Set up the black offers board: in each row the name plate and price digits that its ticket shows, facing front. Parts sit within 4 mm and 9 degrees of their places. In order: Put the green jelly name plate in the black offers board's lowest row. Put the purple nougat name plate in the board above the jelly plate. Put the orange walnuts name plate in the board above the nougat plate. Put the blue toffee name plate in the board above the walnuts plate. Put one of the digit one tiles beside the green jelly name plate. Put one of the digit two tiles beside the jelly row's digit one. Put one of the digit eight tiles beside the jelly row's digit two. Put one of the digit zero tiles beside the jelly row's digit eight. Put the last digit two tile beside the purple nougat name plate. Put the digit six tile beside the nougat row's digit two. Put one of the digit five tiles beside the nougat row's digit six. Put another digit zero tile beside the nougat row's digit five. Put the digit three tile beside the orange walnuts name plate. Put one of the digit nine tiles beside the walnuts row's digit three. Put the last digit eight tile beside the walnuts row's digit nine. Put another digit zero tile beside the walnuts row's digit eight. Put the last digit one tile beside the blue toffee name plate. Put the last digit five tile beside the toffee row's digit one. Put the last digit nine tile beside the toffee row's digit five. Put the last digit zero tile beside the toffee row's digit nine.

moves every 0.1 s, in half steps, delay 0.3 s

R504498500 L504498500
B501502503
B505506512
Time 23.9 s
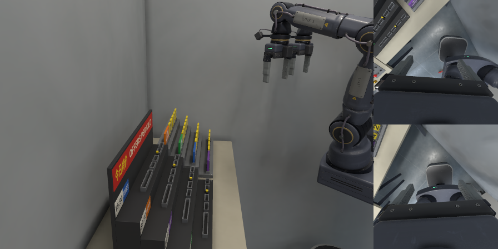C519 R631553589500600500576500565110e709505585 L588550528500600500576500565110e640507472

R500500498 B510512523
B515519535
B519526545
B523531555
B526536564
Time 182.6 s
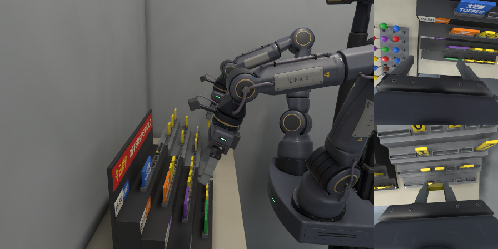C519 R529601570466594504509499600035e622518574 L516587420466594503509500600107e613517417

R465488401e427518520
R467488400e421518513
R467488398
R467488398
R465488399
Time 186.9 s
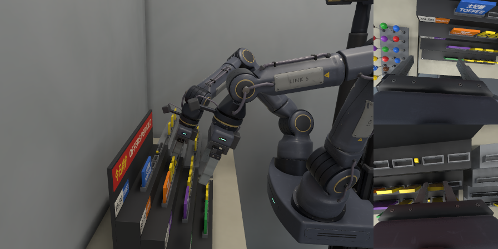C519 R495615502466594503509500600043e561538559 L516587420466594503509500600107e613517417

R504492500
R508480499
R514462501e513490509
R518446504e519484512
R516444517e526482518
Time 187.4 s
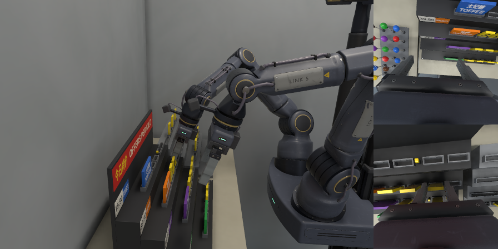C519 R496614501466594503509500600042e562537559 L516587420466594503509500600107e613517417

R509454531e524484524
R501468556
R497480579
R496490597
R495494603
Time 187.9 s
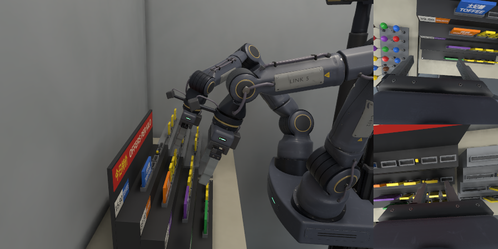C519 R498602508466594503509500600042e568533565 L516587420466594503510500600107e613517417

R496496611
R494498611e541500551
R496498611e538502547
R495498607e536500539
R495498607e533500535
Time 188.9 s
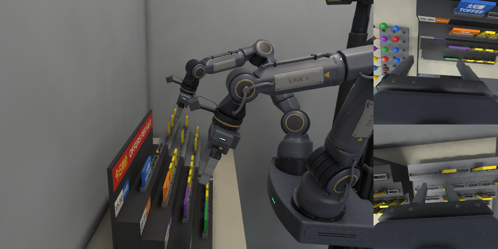C519 R495601564466594503509500600042e588531588 L516587420466594503510500600107e613517417

R494504597e506516526
R495508585e502518524
R495512563
R495516535
R495514516
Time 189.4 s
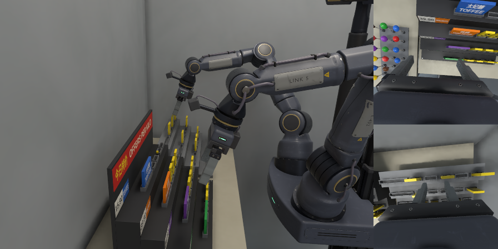C519 R494601590466594503509500600042e591534594 L516587421466594503510500600107e613517417

hold
hold
R502498498
hold
hold
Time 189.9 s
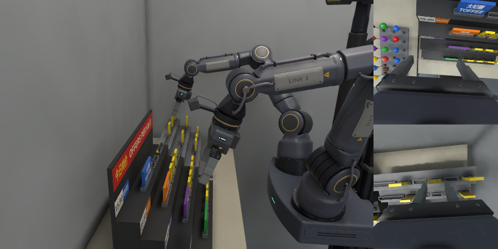C519 R492605597466594503509500600042e590537597 L516587421466594503509500600107e613517417

hold
R502498498
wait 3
R498510500
R494522501
R490530501
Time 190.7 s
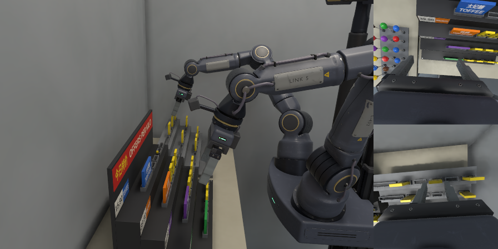C519 R492605597466594503509500600042e590537596 L516587421466594503509500600107e613517417

R490530499
R494522499
R498514500
hold
hold
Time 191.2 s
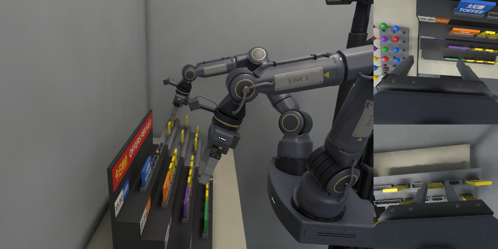C519 R490612597466594503509500600042e586540598 L516587421466594503509500600107e613517417

R502498500500500502487
hold
hold
hold
R502496500
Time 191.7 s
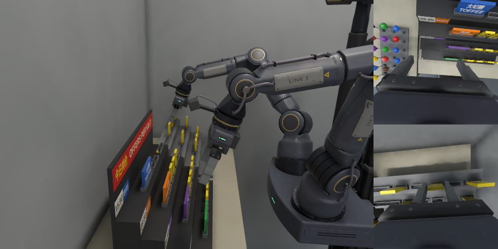C519 R489612597465594503509500600035e586540598 L516587421466594503509500600107e613517417

R502486500500500500492
R502470498
R506448497
R510430497
R513424493
R515432487
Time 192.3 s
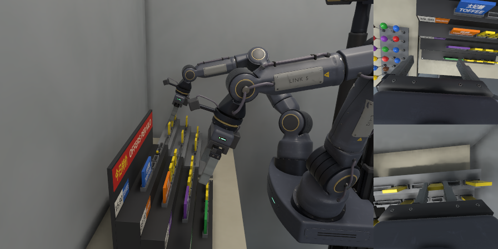C519 R489610597466594503509500600035e587539597 L516587421466594503509500600107e613517417

R519450466
R523468442e517482484
R525488416
R528500401
R527510397
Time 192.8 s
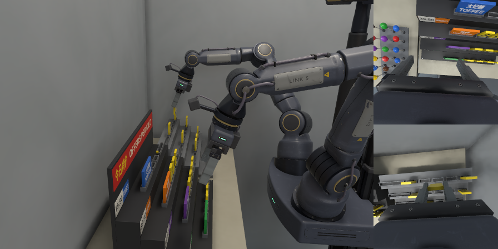C519 R493592591465594503509500600035e592533592 L516587421466594503509500600107e613517417

R527516393
R525520395
R523522396
R521520396e475500484
R521520396
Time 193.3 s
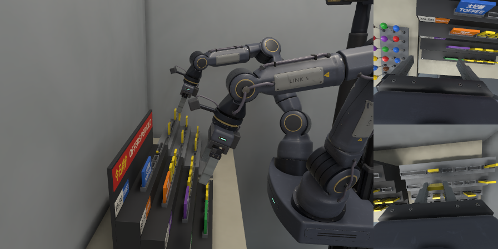C519 R500594564466594504510500600035e594528585 L516587420466594503509500600107e613518417

R517524396
R509526395
R495526402
R484526407
R473528422
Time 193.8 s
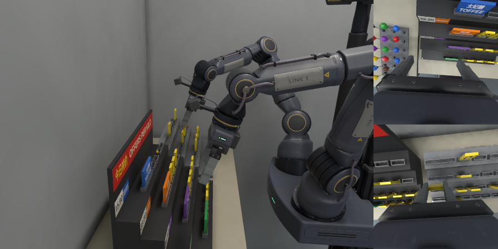C519 R504601536466594504510500600035e584528579 L516587420466594503509500600107e613517417

R467528439e437530465
R475526466
R489522485
R498510496
hold
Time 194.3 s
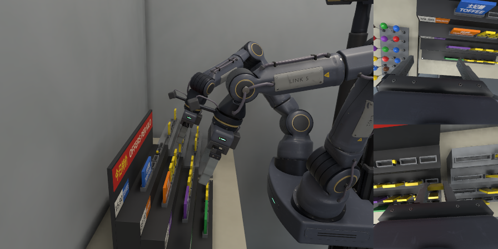C519 R498608515466594504510500600035e568534569 L516587420466594503509500600107e613517417

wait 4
R502498502
hold
hold
R502506502
R502512502
R500514502
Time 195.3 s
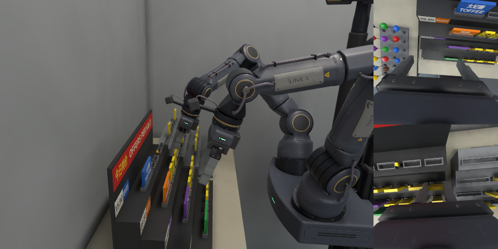C519 R497611514466594503509500600035e567535569 L516587420466594503509500600107e613517417

R502514500
R502512500
R502510500
R502506502
R502502502
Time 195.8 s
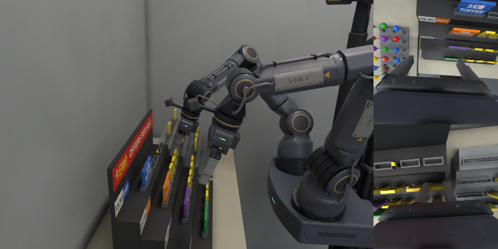C519 R497614514466594503509500600035e566536569 L516587420466594503509500600107e613517417

hold
hold
R502498502500500500510
R502498502500500500507
hold
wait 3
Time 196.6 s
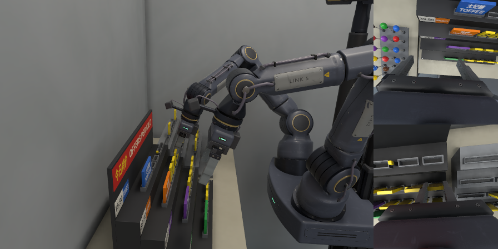C519 R497615515466594503509500600035e566536569 L516587420466594503509500600107e613517417

R504492500
R508480499
R516464503
R523454506
R526456526
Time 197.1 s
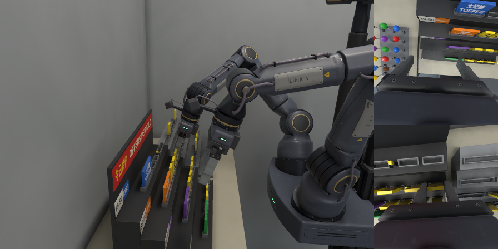C519 R497615515466594503509500600042e566536569 L516587420466594503509500600107e613517417

R531468552
R529480582e556484547
R523490602
R516500611
R512504611
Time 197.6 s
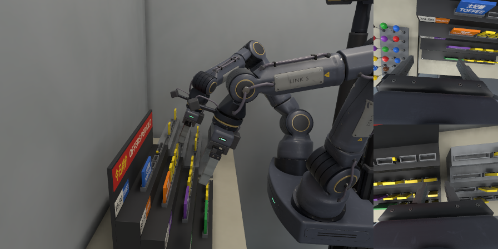C519 R502605520466594503509500600042e575531573 L516587420466594503510500600107e613517417

R508506614
R506512612
R501520602
R497528585e510512525
R493532561
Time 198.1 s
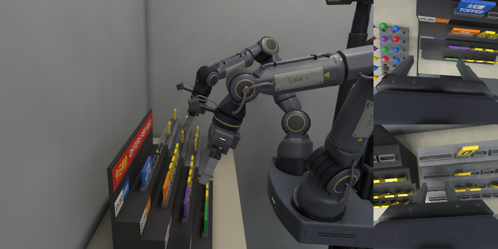C519 R506605552466594503509500600042e594527585 L516587420466594503510500600107e613517417

R493528531
R495520512
hold
hold
R502498500
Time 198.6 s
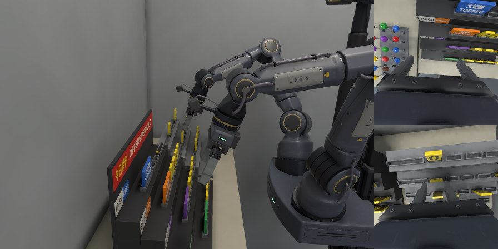C519 R505613568466594503509500600042e594530589 L516587421466594503509500600107e613517417

hold
R498504500
R496514498
R492526499
R490530499
R492526501
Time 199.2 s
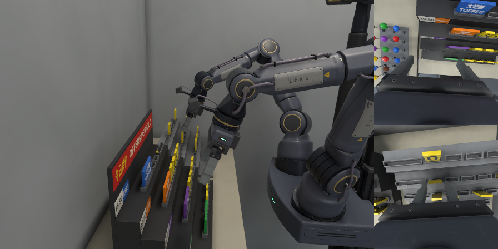C519 R504615569466594503509500600042e593531590 L516587420466594503509500600107e613517417

R496518500
R498508500
R500502500
hold
R502498500500500500487
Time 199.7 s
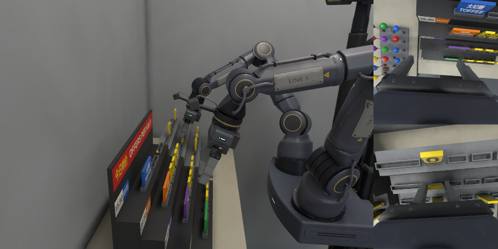C519 R502621568466594503509500600042e589533591 L516587421466594503509500600107e613517417

hold
R502498500
hold
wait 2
R502496500
R502484500500500500492
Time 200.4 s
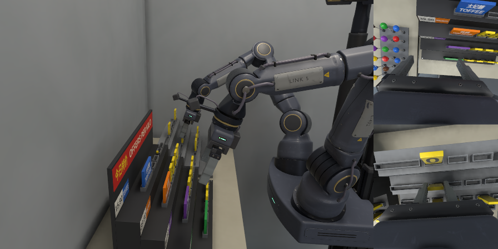C519 R502621568466594503509500600035e589533591 L516587420466594503509500600107e613517417

R504468500
R510448499
R518432496
R523426490
R522432478
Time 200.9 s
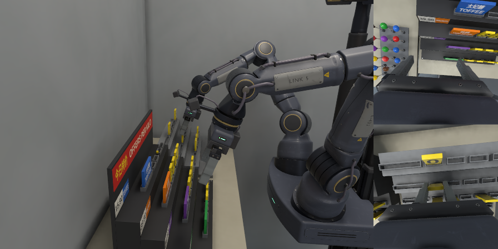C519 R502615568466594503509500600035e592531590 L516587421466594503509500600107e613517417

R514440451
R504450425e489496487
R496460406
R489468397
R486474389
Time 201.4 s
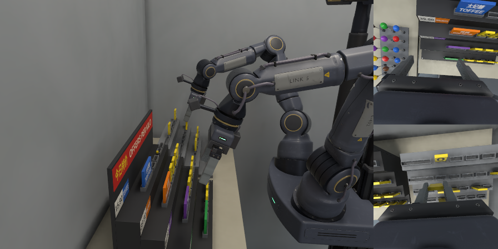C519 R506598558466594504509500600035e597526585 L516587420466594503509500600107e613517417

R484478389
R484478391
R484478389e434516454
R484480391
R484482391
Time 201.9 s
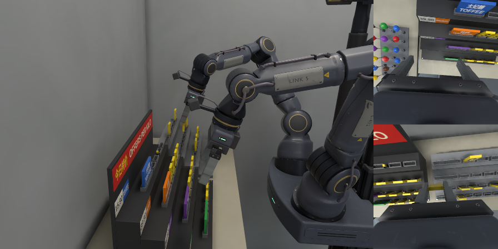C519 R502591529466594504510500600035e582528576 L516587420466594503509500600107e613517417

R482480391
R482480391
R481482393
R479486393e454530410
R471494400e458538407
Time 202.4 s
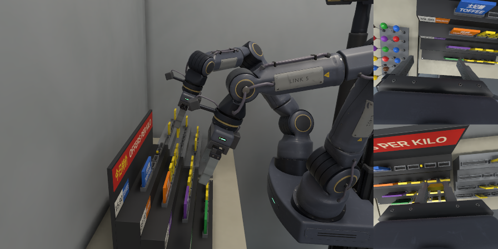C519 R496586500466594504510499600035e567533558 L516587420466594503509500600107e613517417

R466504409e464544405
R461518439
R455532464
R453544490
R454550502
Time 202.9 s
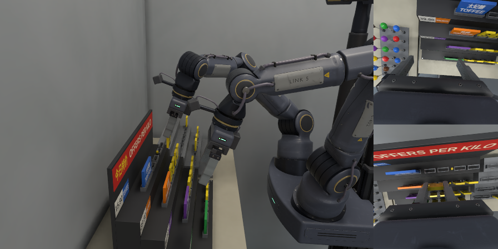C519 R488587475466594504510499600035e556543533 L516588420466594503509500600107e613517417

R468542505
R484530505
R496516504
hold
hold
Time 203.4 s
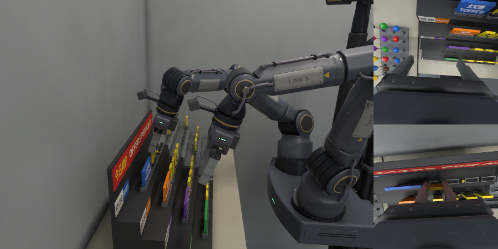C519 R478598474466594504509500600035e551551529 L516587420466594503510500600107e613517417

hold
R502502502
R500508502
R500514504
R502514504
R504512502
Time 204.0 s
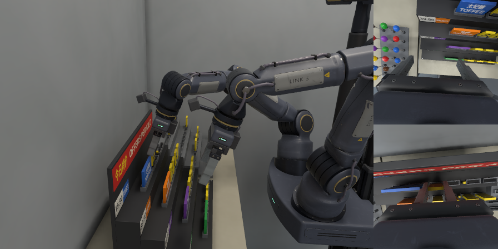C519 R477600474466594503509500600035e551551529 L516587420466594503509500600107e613517417

R502508502
R502506502
hold
hold
hold
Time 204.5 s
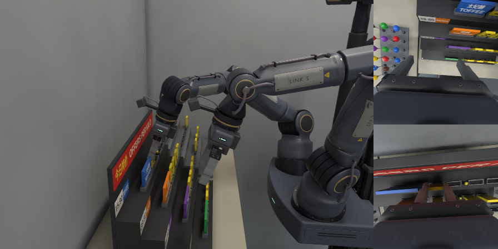C519 R477603474466594504509500600035e550551530 L516587420466594503509500600107e613517417

R502498502500500500510
R502498502500500500507
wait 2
R504492502
R508480501
R516464503
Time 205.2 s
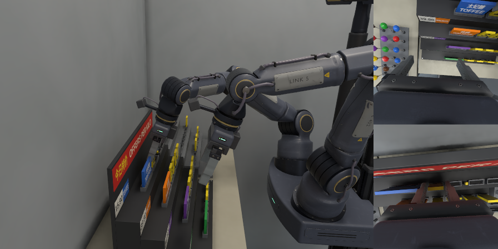C519 R477603474466594504509500600044e550551530 L516587420466594503509500600107e613517417

R522446504
R525442514
R523450528
R516470551e510478551
R514484573e510476571
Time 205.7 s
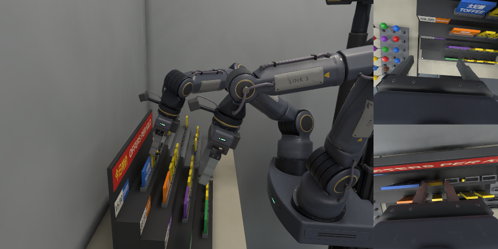C519 R481595474466594504509500600042e553547531 L516587420466594503509500600107e613517417

R512496591e517476583
R513502601e524476588
R511506607
R511508605
R511510605
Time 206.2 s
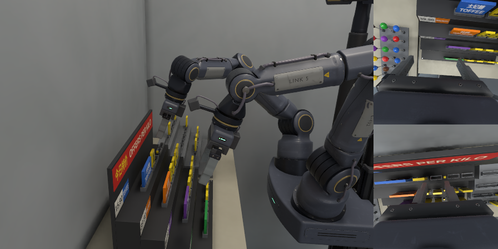C519 R484589492466594504509500600042e558540550 L516588420466594503510500600107e613517417

R510510610
R510508610e538492571
R509508608e538496565
R511510605
R511510607
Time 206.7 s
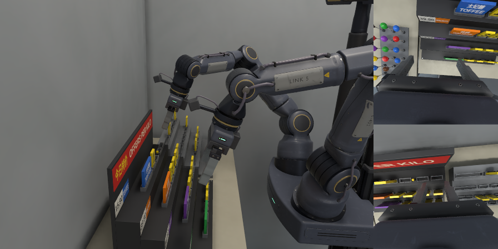C519 R487592521466594503509500600042e568535571 L516587420466594503510500600107e613517417

R509510606
R509510608
R510510610e538502543
R512510609e536506541
R509510608
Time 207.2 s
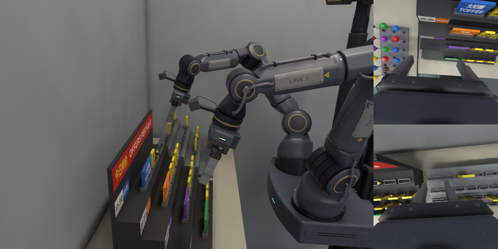C519 R489595549466594503509500600042e580533584 L516587420466594503510500600107e613517417

R509510604
R509510606
R511508607
R511508607
R509508608e513520531
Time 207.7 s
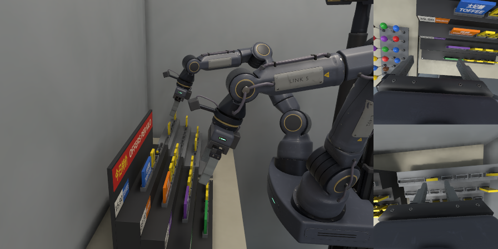C519 R492598578466594503509500600042e589535593 L516587420466594503510500600107e613517417

R509508606e509524533
R511508603
R510506593
R507508584
R503510562
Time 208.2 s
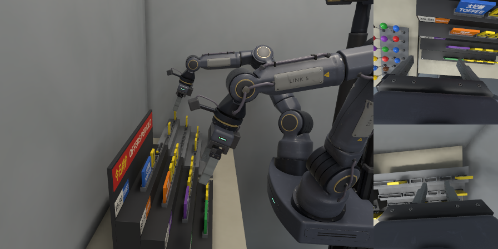C519 R494601607466594503509500600042e592539601 L516587421466594503510500600107e613517417

R499514532
R497512514
hold
R502500500
hold
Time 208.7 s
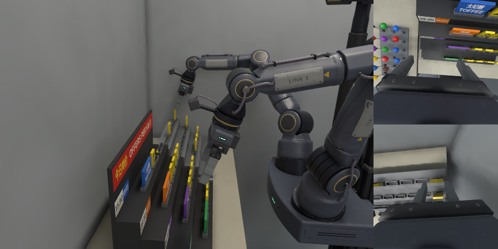C519 R495604623466594503509500600042e591544604 L516587421466594503509500600107e613517417

hold
hold
hold
R502498496
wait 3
R498510498
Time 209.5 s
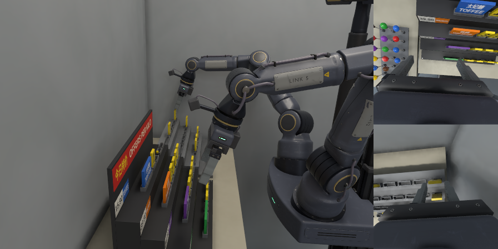C519 R495605624466594503509500600042e591544604 L516587421466594503509500600107e613517417

R494522499
R492530499
R492528501
R494522499
R496514498
